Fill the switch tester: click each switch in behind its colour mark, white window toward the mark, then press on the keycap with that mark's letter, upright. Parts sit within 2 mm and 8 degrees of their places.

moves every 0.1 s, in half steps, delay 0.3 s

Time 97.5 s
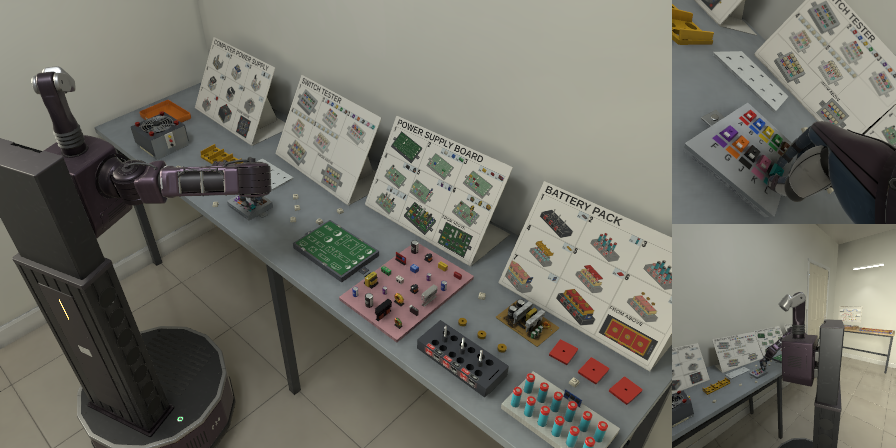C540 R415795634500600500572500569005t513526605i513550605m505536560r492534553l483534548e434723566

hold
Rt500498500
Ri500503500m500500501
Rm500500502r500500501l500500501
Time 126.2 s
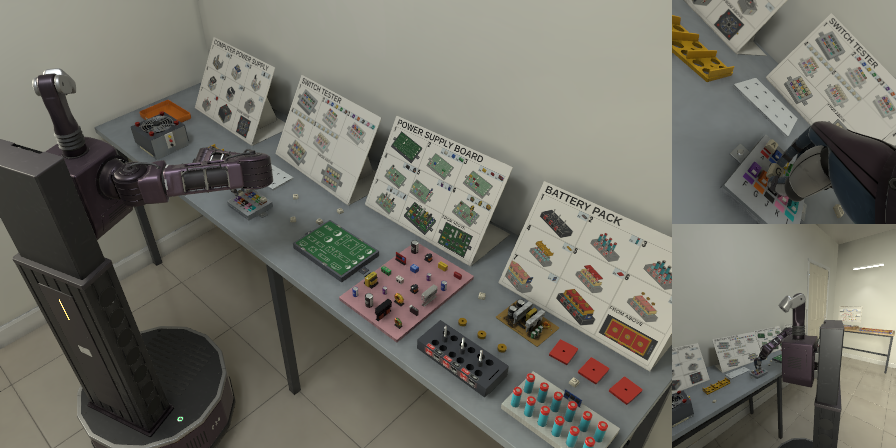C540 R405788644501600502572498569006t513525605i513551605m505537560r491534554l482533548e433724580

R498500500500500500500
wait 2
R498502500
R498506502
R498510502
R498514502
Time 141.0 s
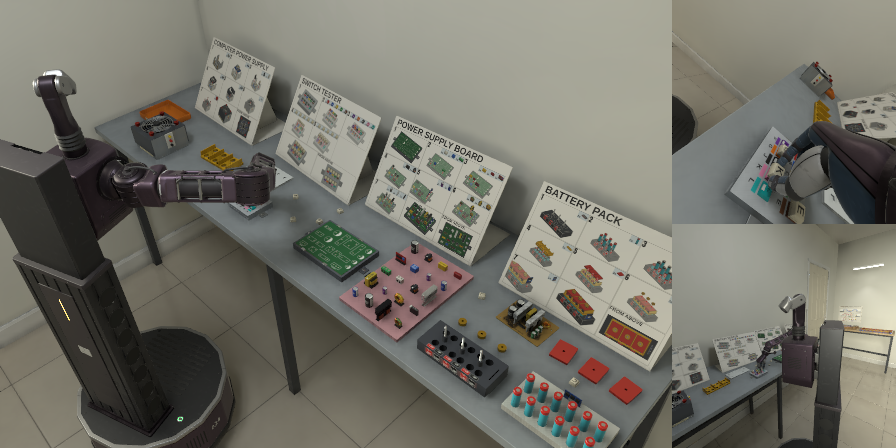C540 R412793637498600501433498574005t513526605i513552605m506537560r491534553l482534548e433724560

Rt500497500i500503500
hold
hold
Rt500498500m500500501
hold
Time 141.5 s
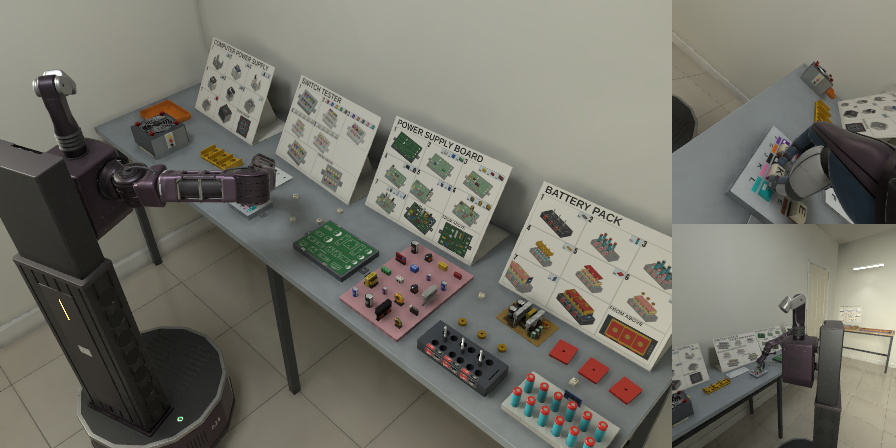C540 R412793637499600501433498574008t512525605i513554606m506537560r491534553l482534548e433724560

R498496500t501497500
R498492500
R500488500t500498500
R500484500t499500500r500500501l500500501
R500480498498500498500t500501500m500500501
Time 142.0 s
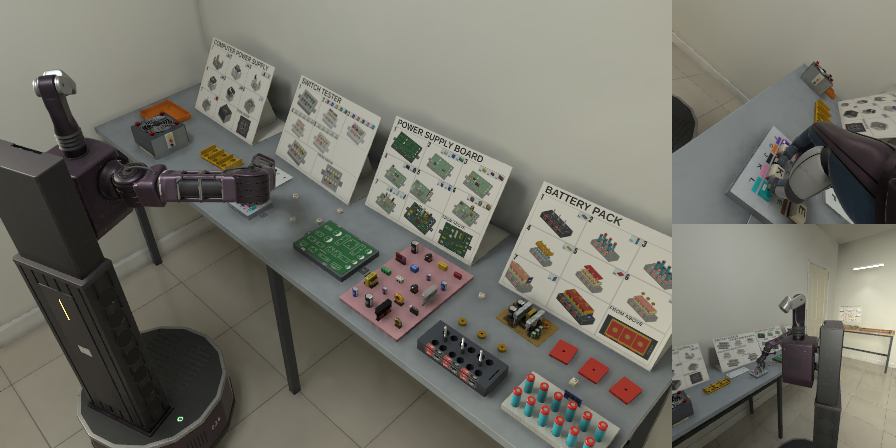C540 R412792637498600501433498574011t513522605i513555606m506537561r491534553l482534548e433724560

R503484494491500491500t500501500r500500501
R507490491486500486500r500500501
R509496491484500486500
R507498493488500488500e500484512
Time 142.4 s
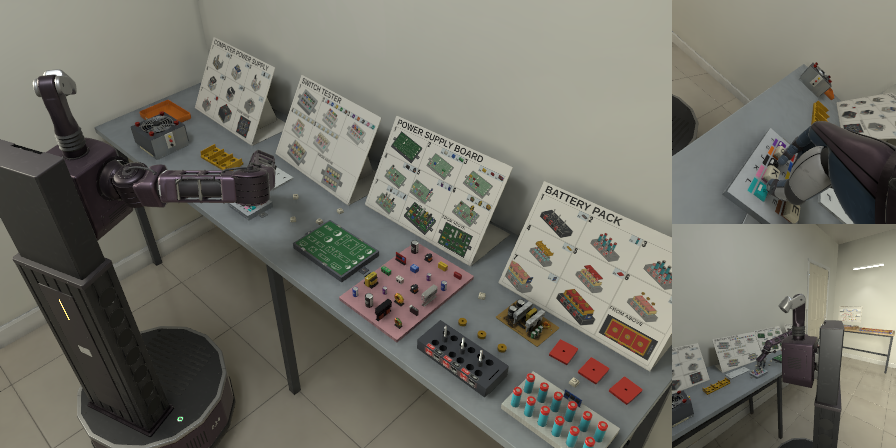C540 R412789636501600499433501574011t513523605i513555606m506537562r491534554l482534549e433723559

R503498494493500493500
hold
hold
hold
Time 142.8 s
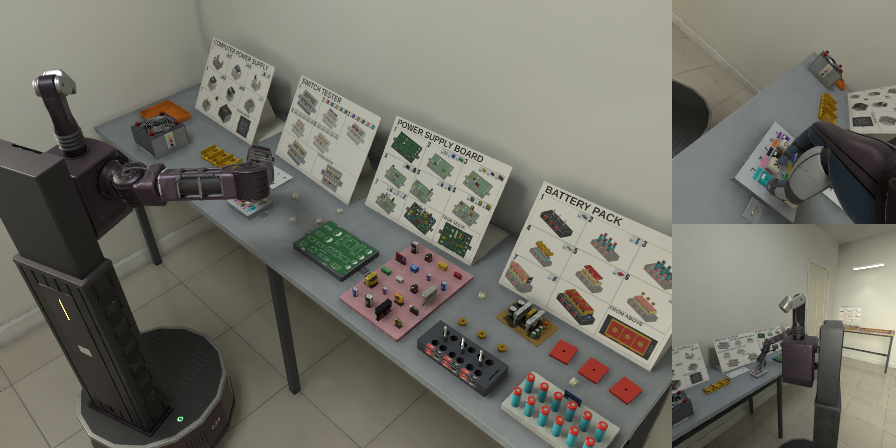C540 R414789635508599491433512574011t513523605i513555606m506537562r491534555l482534549e433721561

R498502502
R496506501
R496512501
R496516501
R498518500
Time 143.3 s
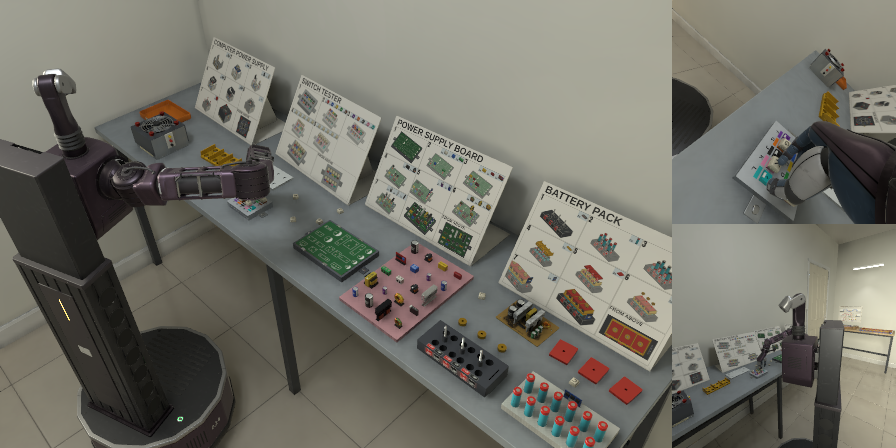C540 R414789634509599491433513574011t513523605i513555606m506537562r491534555l482534549e433720561

R498520500498500500500
R500522498i499503500
R502520498i499504501
R505520497i499506502
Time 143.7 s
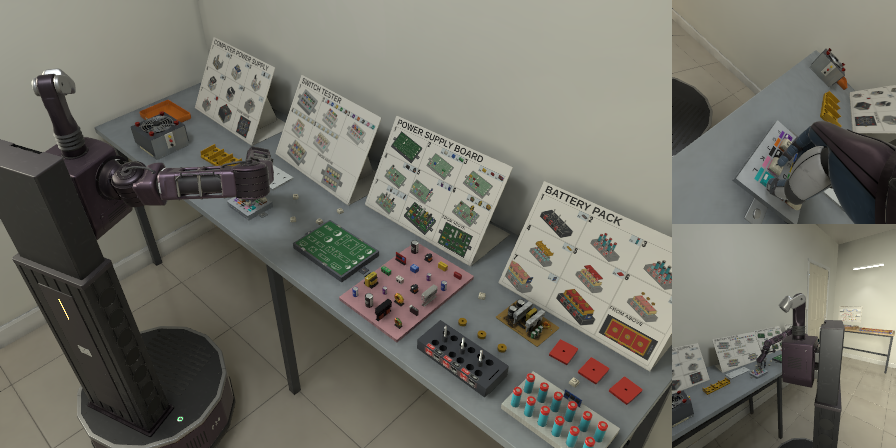C540 R414791635509599491433512574010t513523605i513553605m506537562r491534555l482534549e433721562

Ri499507502
Ri499508502
Ri498509503
Ri498510503
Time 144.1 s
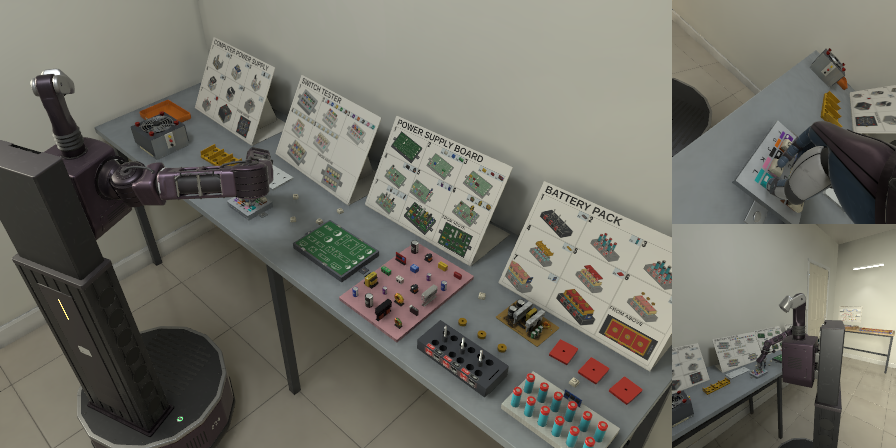C540 R413792635508599491433512574009t513523605i513551604m506537562r491534555l482534549e433721563

R505512497496502497500t500497500i498515503
R506498499496504497500i498516502
R512488502498516500500i498517502
R519482511500532500500i498515501
R526484516502550500500i499505500
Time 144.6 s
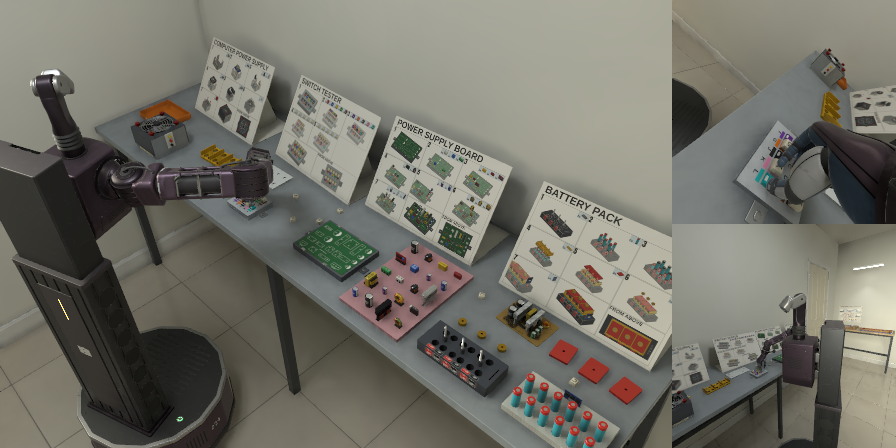C540 R413791635508599491434512574010t513522605i513552604m506537562r491534555l482534549e433721562

R534490519504566501500i501493499
R540496520506576501500i501491499
R542498520506578501500i501492499
R542498520506580499500
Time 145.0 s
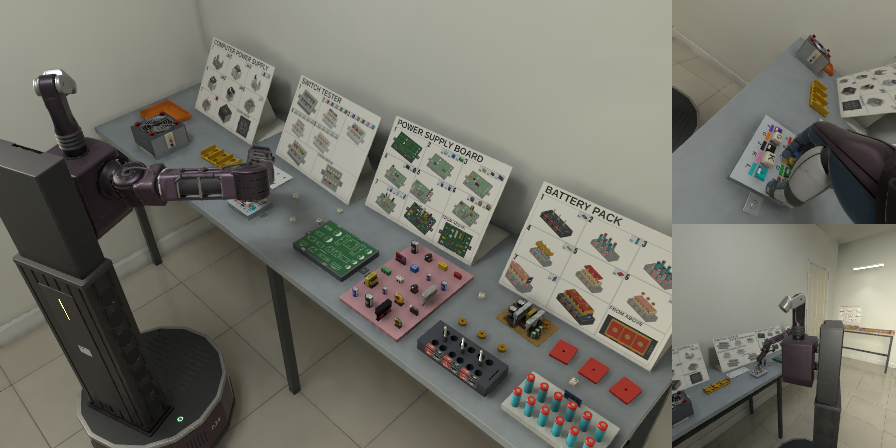C540 R418789636505599489454512588020t513520604i511568606m506537562r491534555l482534549e433721559

R541498522506580499500
R541498522507580497500
R541500522505582497500
R541500522505582497500
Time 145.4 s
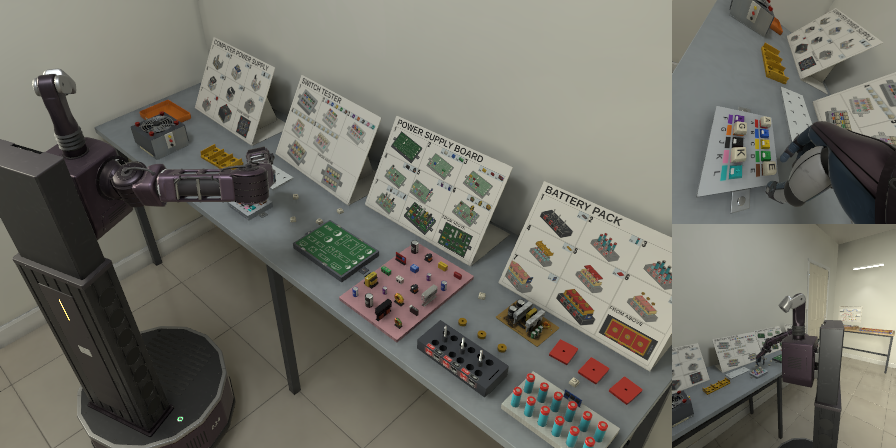C540 R426788640499600492505508600016t513520605i512559605m506537562r491534555l482534549e433721558

R542500520505580497500e502494545
R542500520505580495500
R540498520503580492500
R539498522501580494500
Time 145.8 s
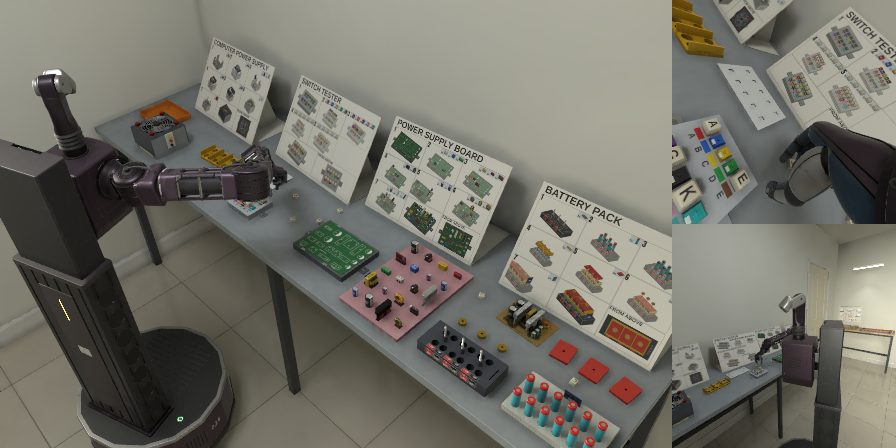C540 R434788644497600496550505586016t513520605i513559605m506537562r491534555l482534549e434722562

R537500521501578494500
R534504519501572494500
R526512514501558494500e489494567
R519520511501540496500e488490555
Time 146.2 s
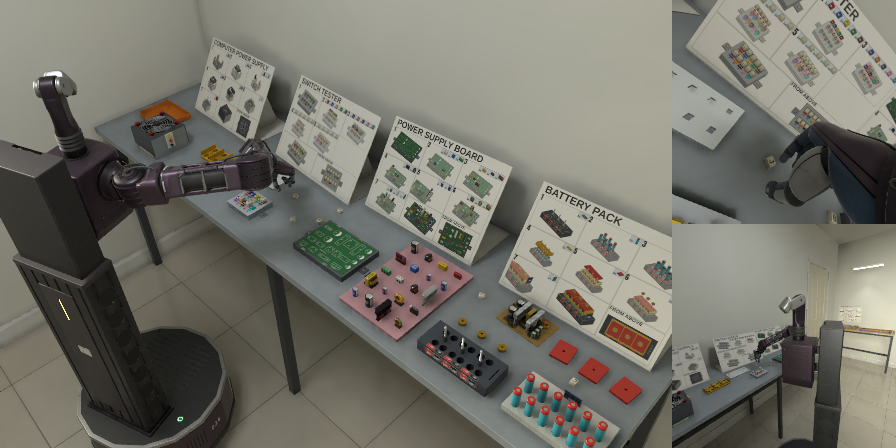C540 R443788649499600500590501543016t513520605i513559605m506537562r491534555l482534549e433721577

R509526505500520498500e494502531
R502524500e496508518
R498512498500502498500e499508506
hold
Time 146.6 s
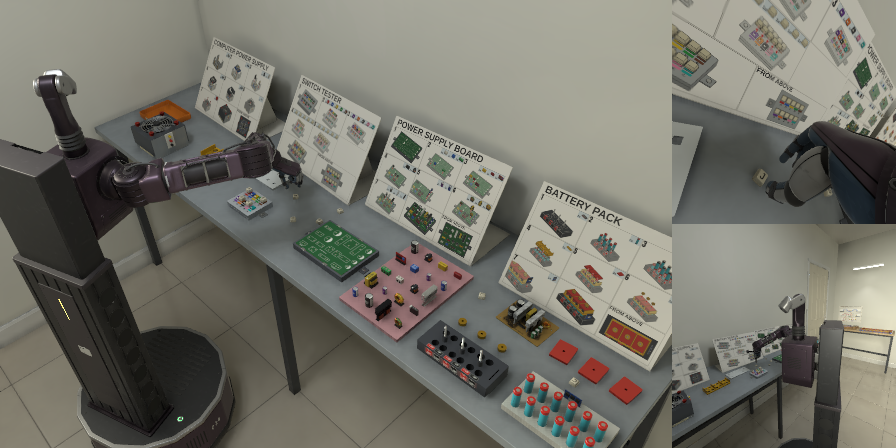C540 R448791652502600500600498508016t513520605i513559605m506537562r491534555l482534549e431721588

hold
hold
R498504500
R498508500
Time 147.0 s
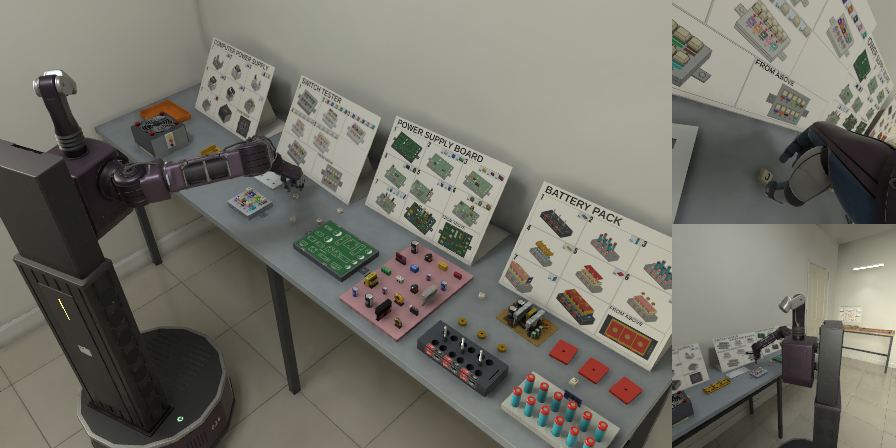C540 R448793652502600500600498507016t513520605i513559605m506537562r491534555l482534549e431721588

R498518498
R498524498500502500500
R496526499
R498520500
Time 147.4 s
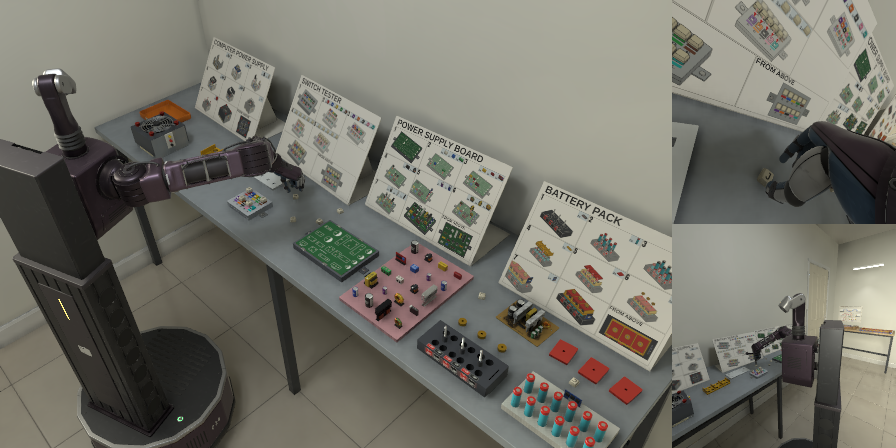C540 R448795652502600500600498507016t513520605i513559605m506537562r491534555l482534549e431722589

R498514500
R498508500t500505500i500495500l501499501
Rt500503500i500496500
Ri500498500m500500499l501500500
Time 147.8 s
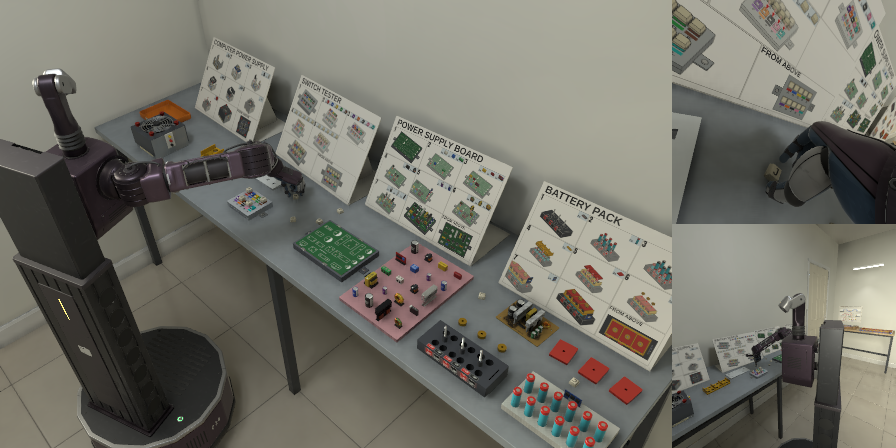C540 R448800652502600500600498506016t513520605i513559605m506537562r491534555l482534549e431725590

Rt500502500i500498500r500500499l500500499
Rm500500499
Rt500503500m500500499r500500498l500500499
Rt500503499i500498499
Rt500503499
Ri500498500
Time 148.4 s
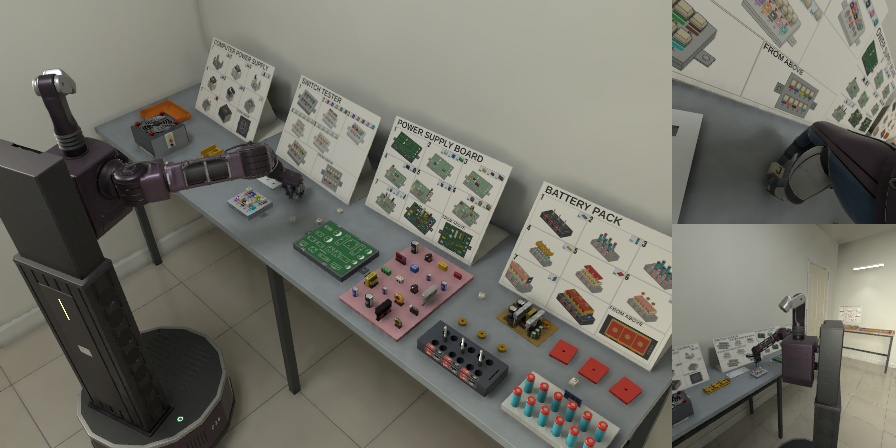C540 R448800652502600500600498506009t512524605i513554605m506537560r492534553l482533549e431725590

hold
R496496499t500501500
R494484497500498500500
R488468496500494500500
R467446491500484500500
R440436483500472500500t500501500e508462461
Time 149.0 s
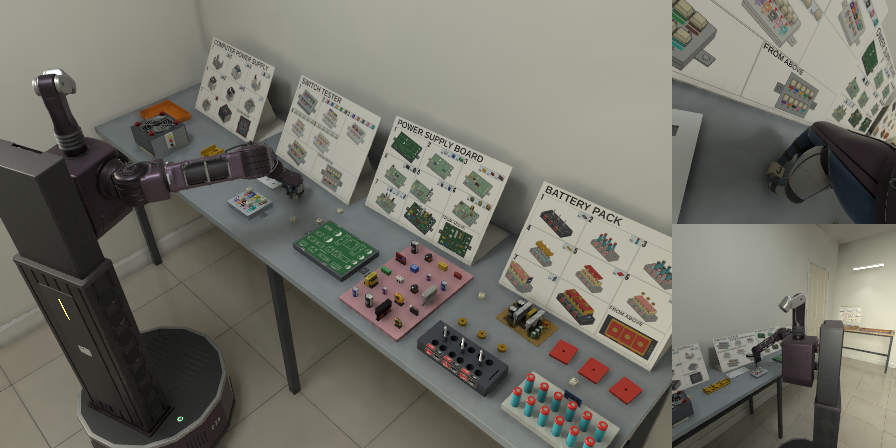C540 R448800652502600500600498506006t513526604i513553605m506537560r492534553l482533549e431725590

R409448475500456500500
R385470468498444500500
R374488464498436502500t500502500i500498500
R376496464500438502500
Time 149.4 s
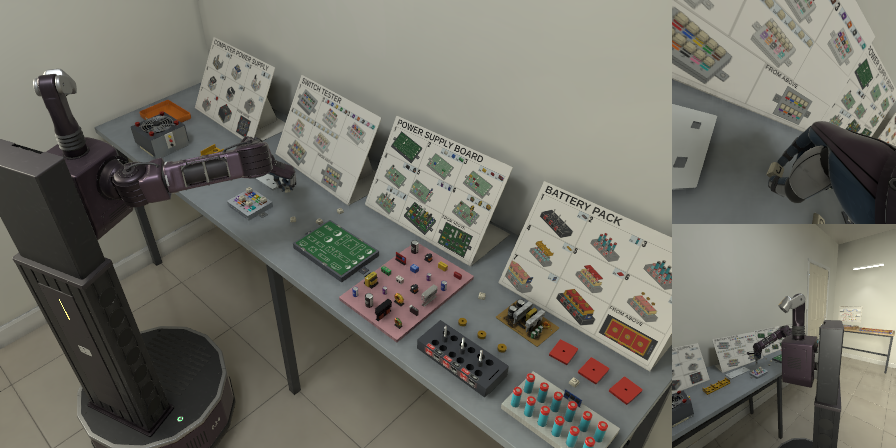C540 R438789649502600501597497524006t513526604i513553605m506537560r492534553l482533548e432719583

R395500469500448502500
R419502476500460502500t500502499i500497499
R449508487498474502500e500500500
R475514494
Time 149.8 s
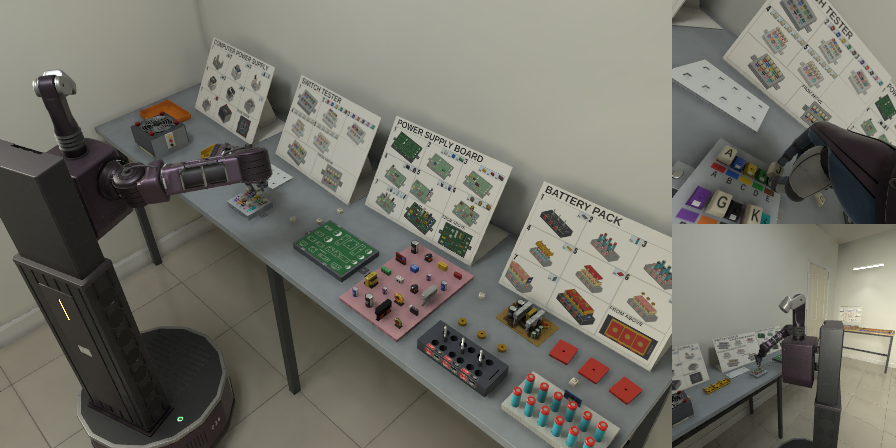C540 R417788643502600501583498556006t513527604i513552606m506537560r492534553l482533548e433719577

R492510501500496500500t500503500
hold
R498500500
hold
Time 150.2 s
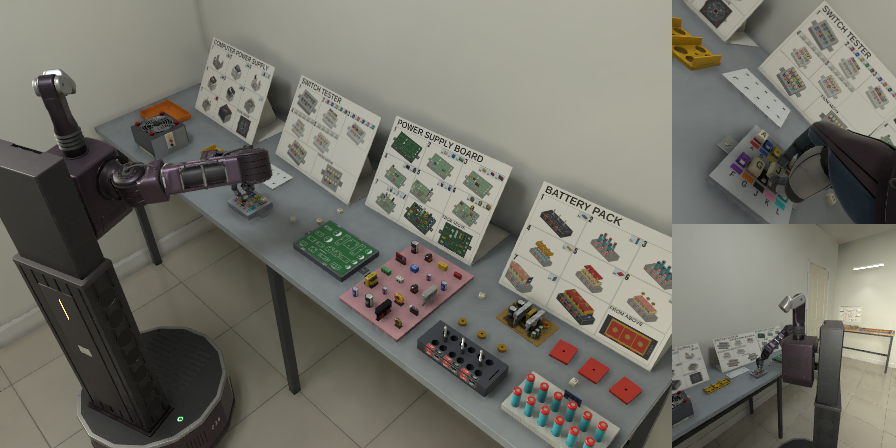C540 R409789640501600501573498568005t513526604i513552605m506537560r492534553l482533548e433719577

hold
R498502500
R498506500500502500500
R498512500
R498514500500502500500
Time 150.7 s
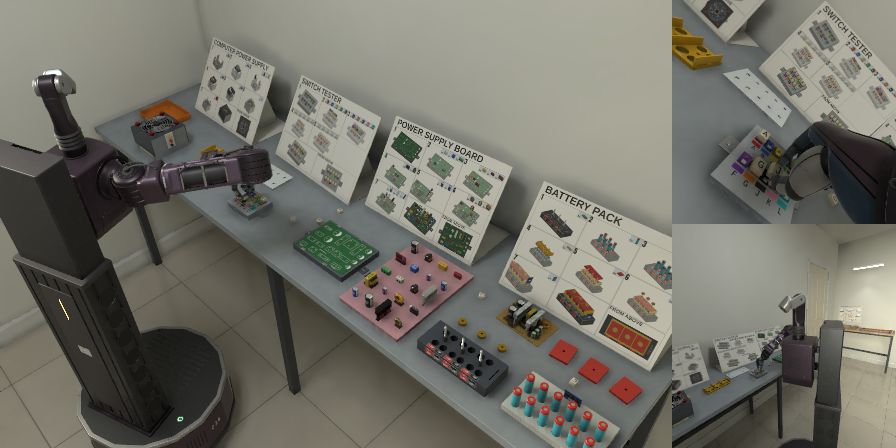C540 R409790640501600501573498569005t513527605i513552605m506537560r492534553l482533548e433720577

R498514500500502500500
R498510500
R498508500
Ri500498500
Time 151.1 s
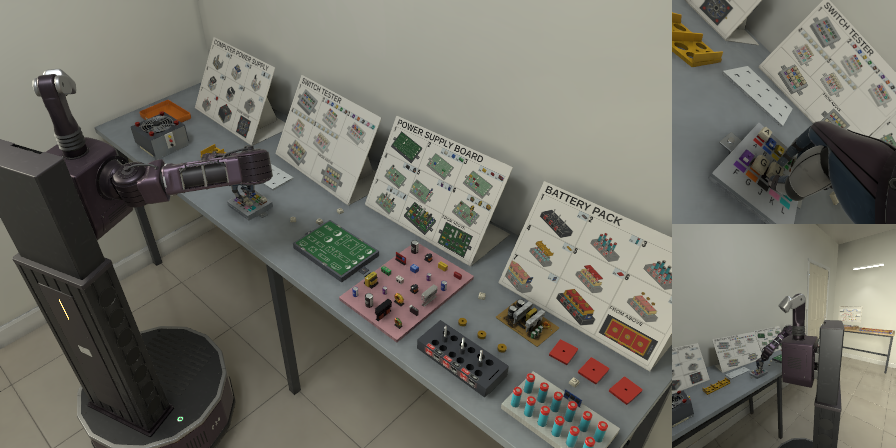C540 R409792640501600501574498568005t513527605i513552605m506537560r492534553l482533548e433721578

Rt500501500i500499500
Rt500499500i500501500
Rt500496500i500503500
Rt500496500
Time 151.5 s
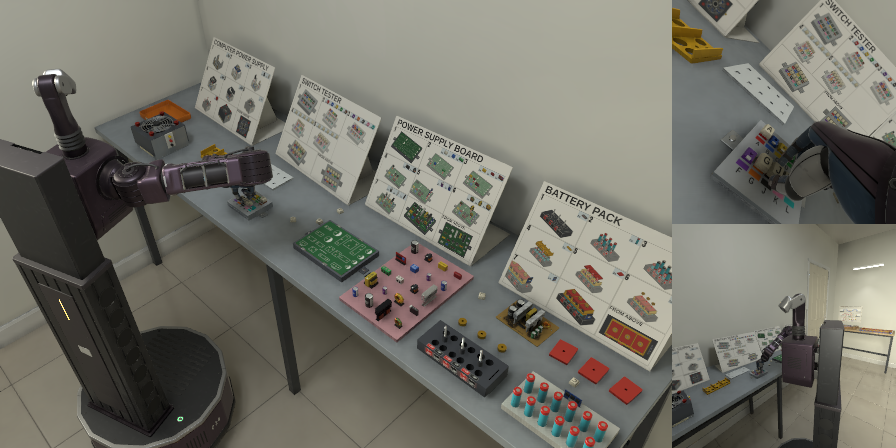C540 R409793640501600501574498567005t513527605i513552606m506537560r492534553l482533548e433722578

hold
R498498500t500498500m500500501r500500501
Rl500500501
Rt500499500i500501500m500500502r500500502
